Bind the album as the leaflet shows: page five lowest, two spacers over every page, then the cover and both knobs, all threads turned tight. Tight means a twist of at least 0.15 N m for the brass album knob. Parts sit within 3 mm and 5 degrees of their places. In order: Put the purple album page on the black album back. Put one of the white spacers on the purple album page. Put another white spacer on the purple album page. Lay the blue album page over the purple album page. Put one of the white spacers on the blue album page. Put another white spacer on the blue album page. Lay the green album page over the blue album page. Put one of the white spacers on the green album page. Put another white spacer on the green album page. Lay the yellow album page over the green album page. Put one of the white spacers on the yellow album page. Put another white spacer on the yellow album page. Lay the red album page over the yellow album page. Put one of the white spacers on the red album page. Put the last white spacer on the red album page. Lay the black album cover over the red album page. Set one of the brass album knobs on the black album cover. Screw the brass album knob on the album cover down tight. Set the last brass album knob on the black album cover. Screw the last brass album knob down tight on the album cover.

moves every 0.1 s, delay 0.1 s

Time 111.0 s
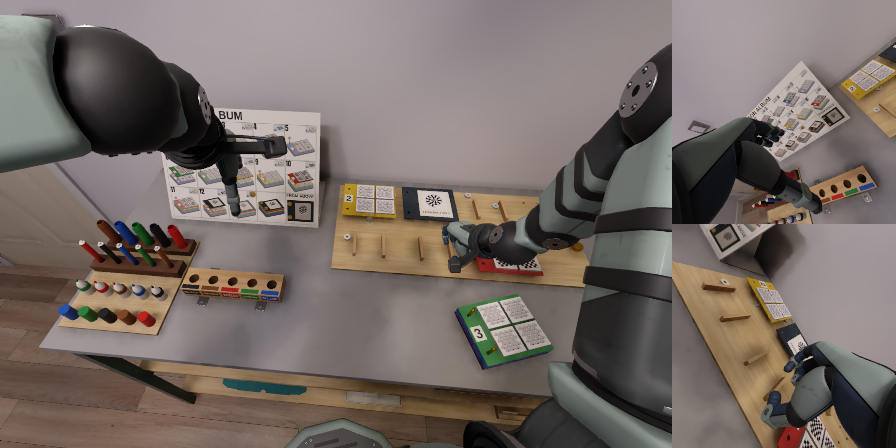C551 R558642347501600504483496598019t513517590i514561591m505537562r492534556e561529302 L462577330500600500522500402080t513510603i518411604m503411605r489410602e429509251

R456508518501504500500
R456509518501504500500
R457509519501505501500
R458508519501505501500
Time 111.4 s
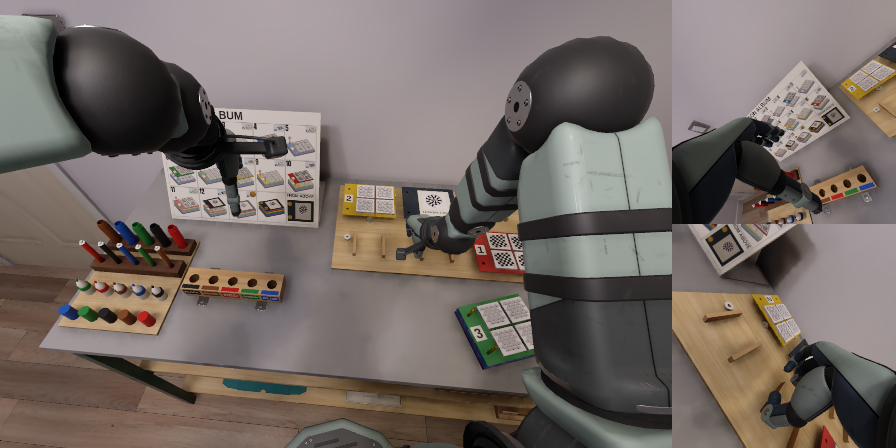C551 R539646356500600506490494599019t513517590i514561591m505537562r492534556e543534306 L462577330500600500522500402080t513510603i518411604m503411605r489410602e430509251

R458508519501504500500
R457509519501504500500
R458509518501504500500
R462507516501504500500
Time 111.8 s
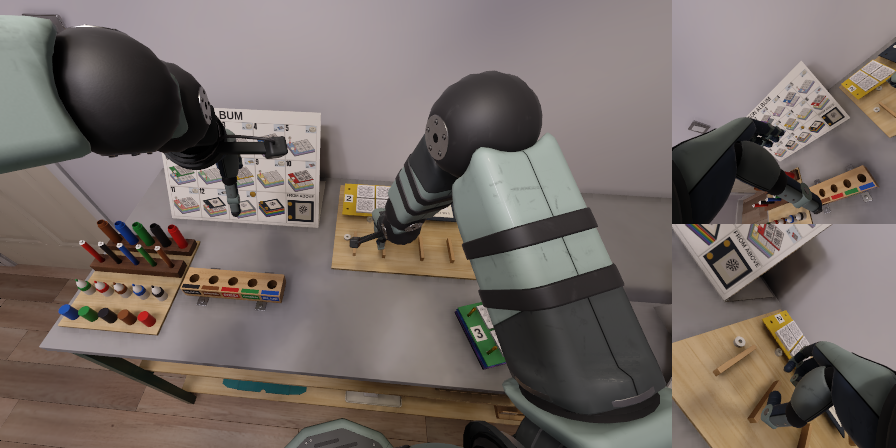C551 R518651365501600507497493600019t513517590i514561591m505537562r492534556e528541307 L462577330500600500522500402080t513510603i518411604m503411605r489410602e430509251

R467506515500503501500
R473505512500502501500
R480504508e493513503
R490502504e498508503
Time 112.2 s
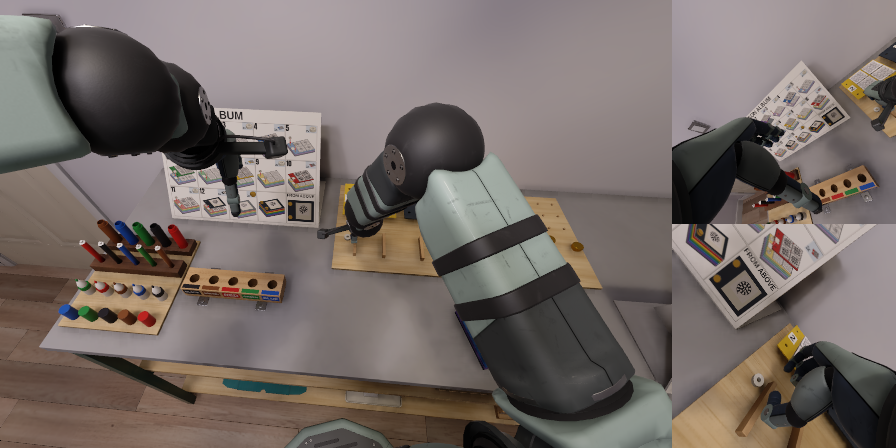C551 R507653370500600506500494600019t513517590i514561591m505537562r492534556e522548308 L462577329500600500522500402080t513510603i518411604m503411605r489410602e430509251

Re500504502
R500499499
hold
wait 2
R502499499
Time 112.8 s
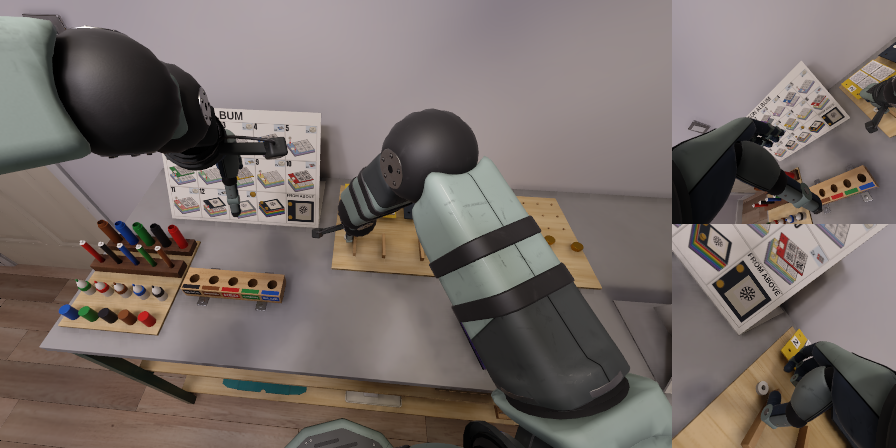C551 R506653370500600507499493600019t513517590i514561591m505537562r492534556e522548308 L462577329500600500522500402080t513510603i518411604m503411605r489410602e430509251

hold
hold
hold
R500510500
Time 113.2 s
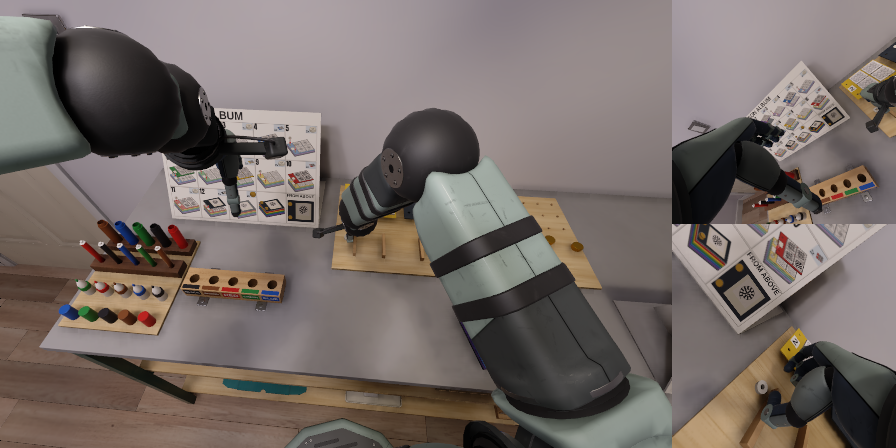C551 R507653370500600507499493600019t513517590i514561591m505537562r492534556e522548308 L462577329500600500522500402080t513510603i518411604m503411605r489410602e430509251

R500519500501501500500
R501520500
R501516500
R501512499
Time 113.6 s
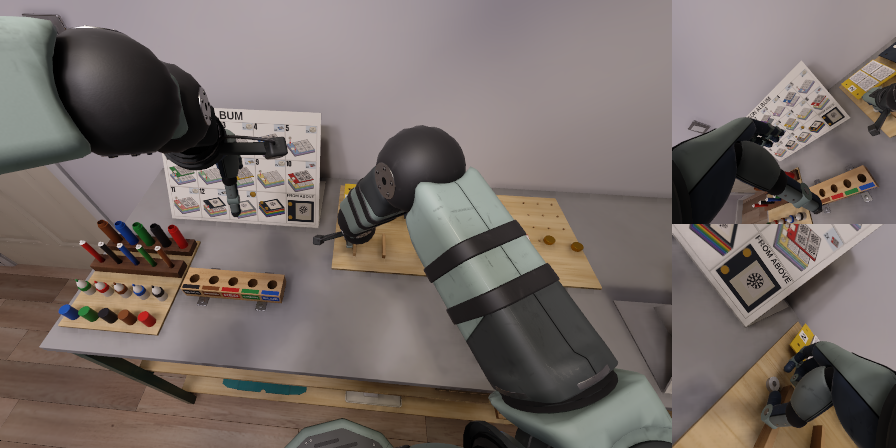C551 R507662371500600507500493600019t513517590i514561591m505537562r492534556e522555310 L462577329500600500522500402080t513510603i518411604m503411605r489410602e430509251

R500507498
R500503498
hold
Rt501500501
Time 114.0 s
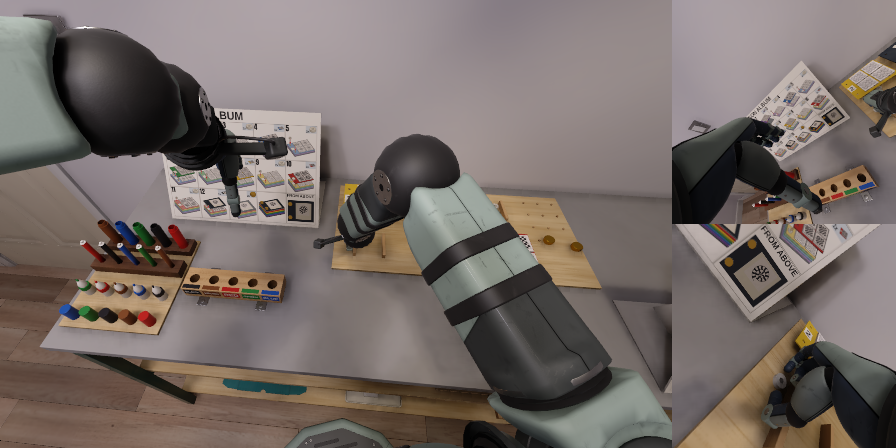C551 R507663371500600508500492600018t513518589i514561591m505537562r492534556e521557311 L462577330500600501522500402080t513510603i518411604m503411605r489410602e430509251

hold
Rt501501501i500498500
Rt501504501i500495500
Rt501507501
Rt501509501i500495500
Rt501502501i501495500
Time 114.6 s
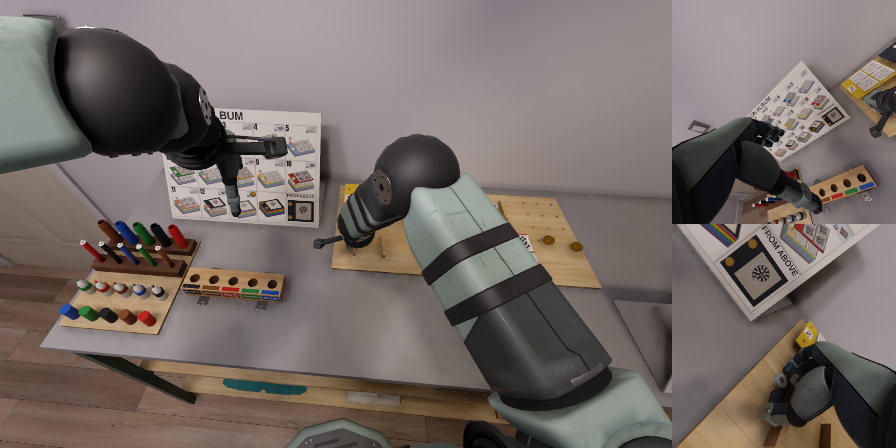C551 R507663371500600507500493600010t514523590i514556592m505537562r492534556e521557311 L462577330500600501522500402080t513510603i518411604m503411605r489410602e430509251

Rt501500501i501495500
Rt501500501
Rt501502501
Rt501503501
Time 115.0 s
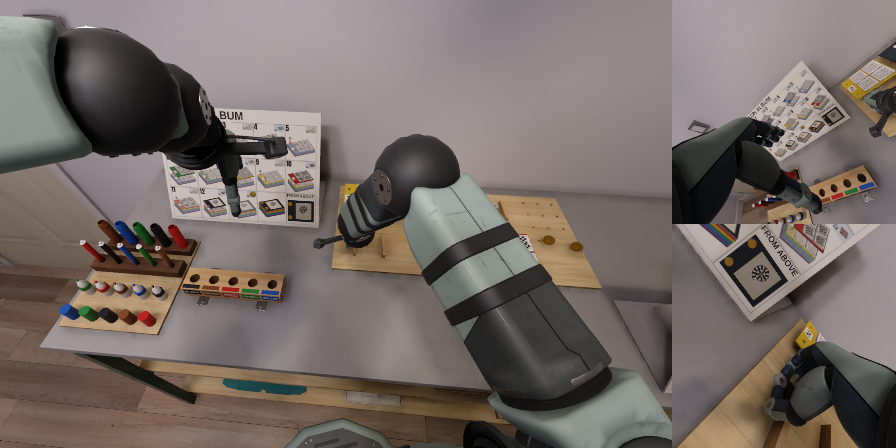C551 R507663371500600508500492600008t514524590i515552592m505537562r492534556e521557311 L462577330500600500522500402080t513510603i518411604m503411605r489410602e430509251

Rt501500500i500498499r500500499
Rt500502499i500496498m500500498r500500498
Rm500500497r500500497
R500502499t501503500i501496499
Rm500500497r500500498
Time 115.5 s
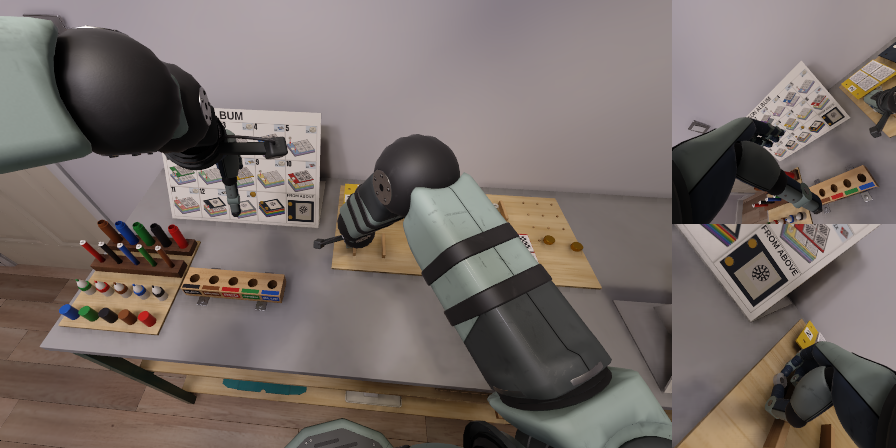C551 R507663371500600508500492600006t514526589i515551591m505537560r492534553e521557311 L462577330500600500522500402080t513510603i518411604m503411605r489410602e430509251

Rr500500498
Rm500500497r500500498
hold
Rm500500498r500499499
Rt500501500
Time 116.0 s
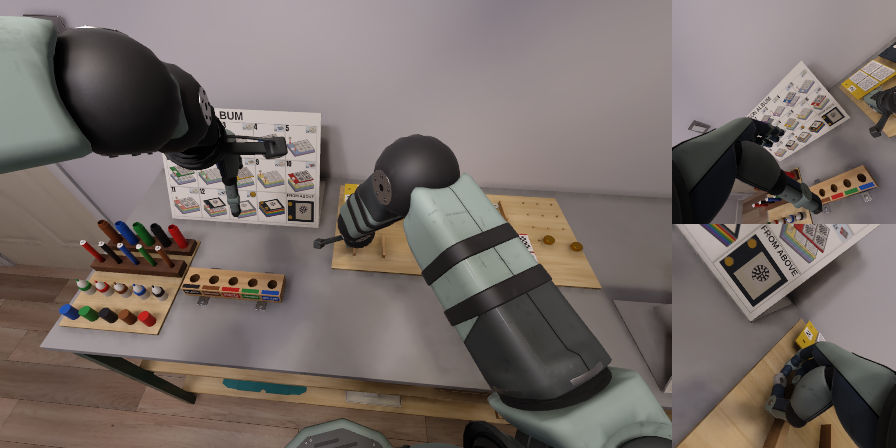C551 R507663371500600508500492600006t514526589i516551591m505537555r492533550e521557311 L462577330500600501522500402080t513510603i518411604m503411605r489410602e430509251

Rr500499499
Rr500499499
Rr500499499
hold
Rr500499500
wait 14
Rt501500500
Rt501500500
Rt500501500
hold
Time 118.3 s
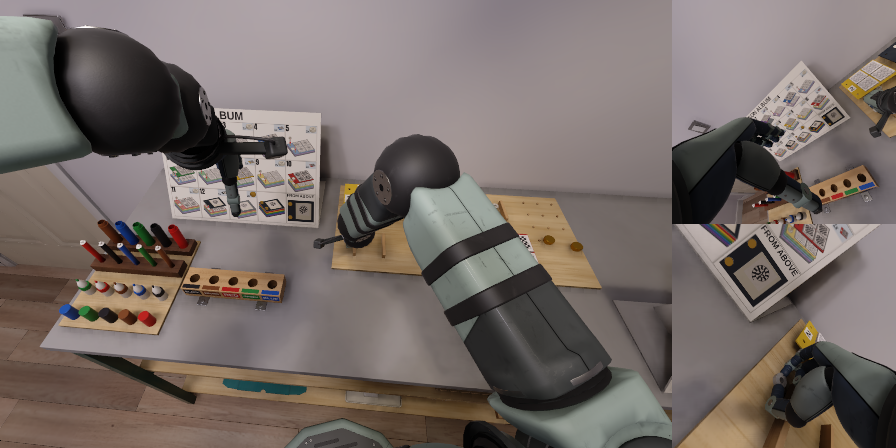C551 R507663371500600508500492600006t514525589i516551591m505537555r492532550e521557311 L462577330500600500522500402080t513510603i518411604m503411605r489410602e430509251

hold
Rt501500500
hold
hold
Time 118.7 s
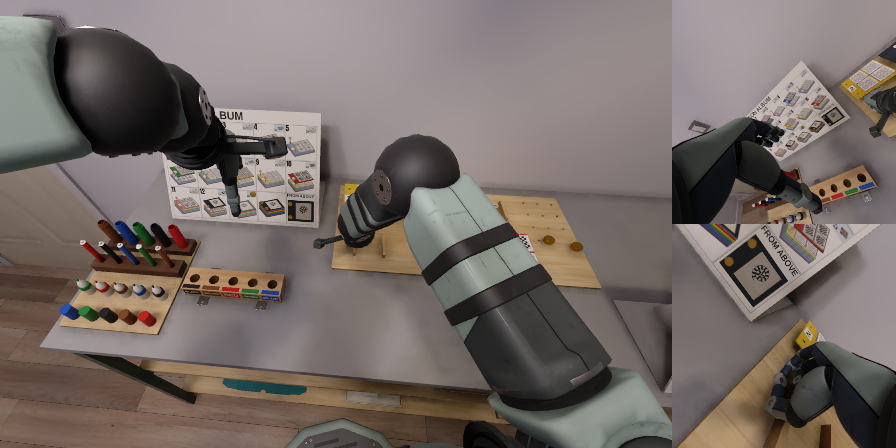C551 R507663371500600508500492600006t514525589i516551591m505537555r492532550e521557311 L462577330500600500522500402080t513510603i518411604m503411605r489410602e430509251

hold
Rt500501500
hold
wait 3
R500498499
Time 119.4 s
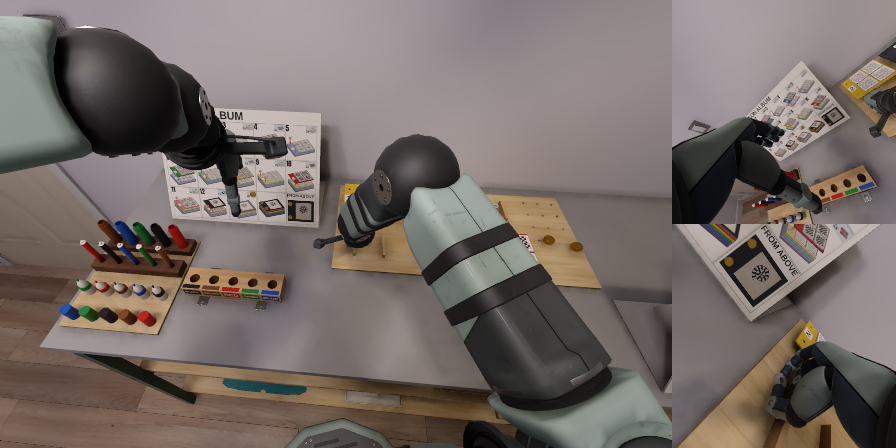C551 R507663371500600508500492600006t514525589i516551591m505537555r492532550e521557311 L462577330500600500522500402080t513510603i518411604m503411605r489410602e430509251

R500493499
R500486499
R502481498
R508478493500498500500
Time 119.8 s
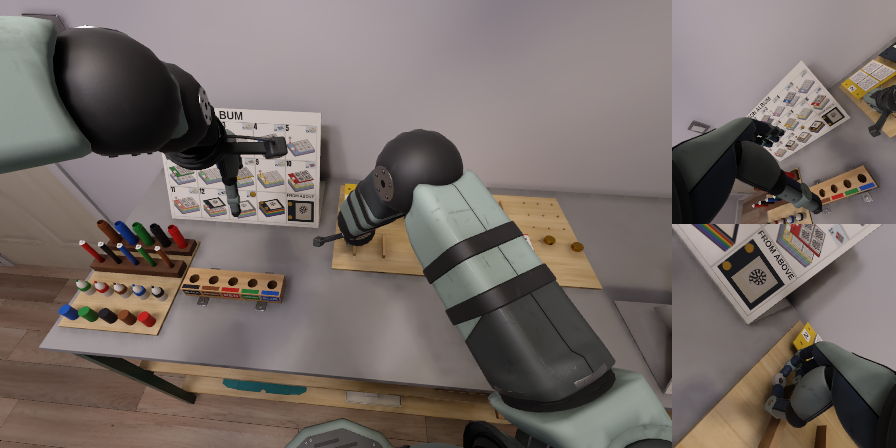C552 R507659371500600507500493600006t514525590i516551591m505537555r492532550e522552309 L462577329500600500522500402080t513510603i518411604m503411605r489410602e430509250

R515478487500497500500
R525484479499495500500
R534491471499493500500 L501500499
R538494467499492500500
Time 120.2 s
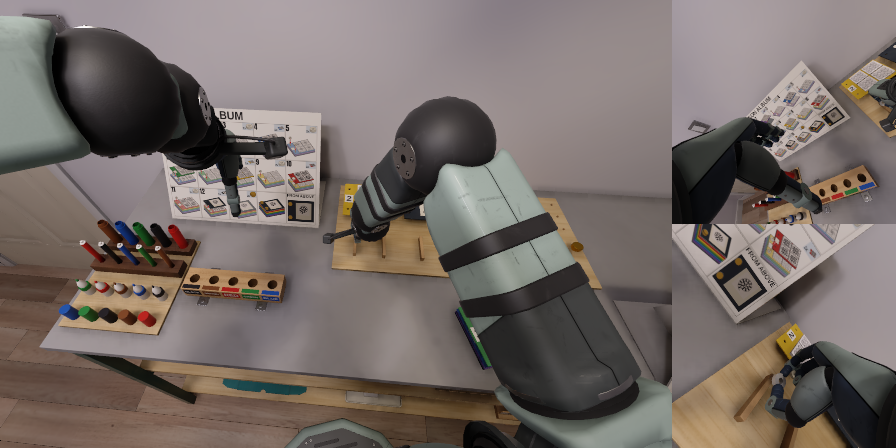C551 R515652364500600507494493600006t514525590i516551591m505537555r492532550e529542307 L462577329500600500522500402080t513510603i518411604m503411605r489410602e430509251

R538495466499492499500
R538495467499492499500
R538495467499491500500
R538495467499491500500
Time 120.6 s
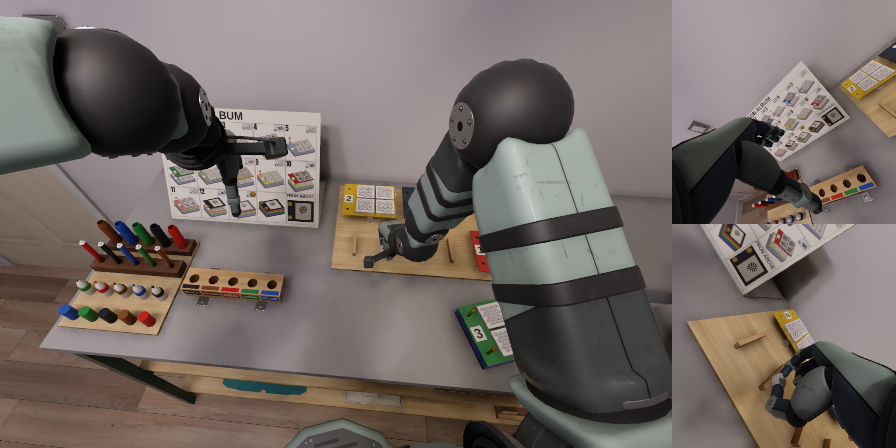C551 R535650348500600506480495598006t514525590i516551591m505537555r492532550e543535307 L462577330500600500522500402080t513510603i518411604m503411605r489410602e430509251

R539495467499491500500
R539495467498491500500
R538495467499491499500
R537495466499491499500
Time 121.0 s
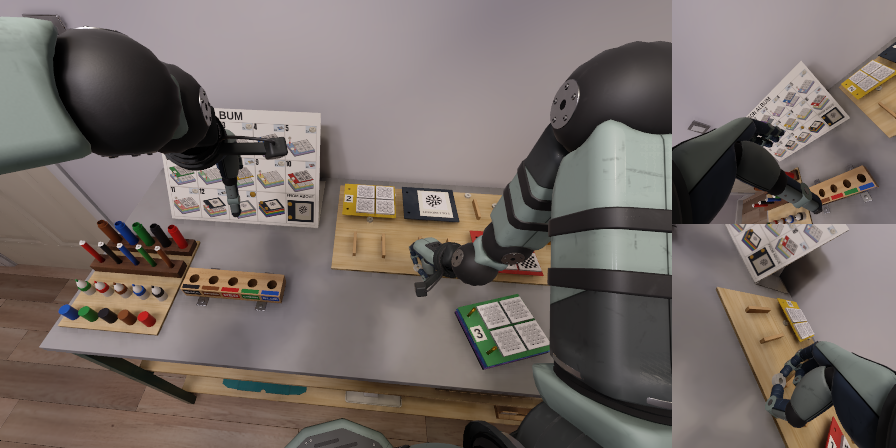C551 R550648335500600504469497595006t514525590i516551591m505537555r492532550e567533304 L462577330500600500522500402080t513510603i518411604m503411605r489410602e429509251

R537496467499491500500
R534497470499492500500
R530498473500493499500
R523498477500495499500
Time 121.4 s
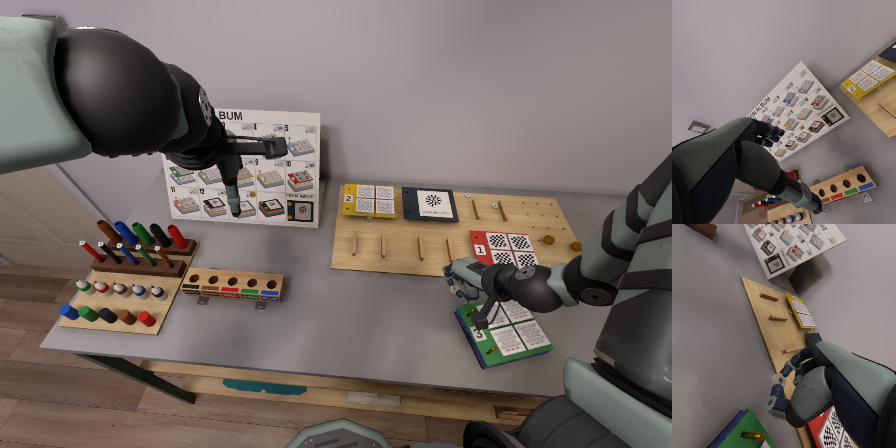C551 R566647322500600503458498591006t514525590i516551591m505537555r492532550e586533295 L462577330500600500522500402080t513510603i518411604m503411605r489410602e429509251

R517499483500497499500
R509499491
R502499497500499500500
hold
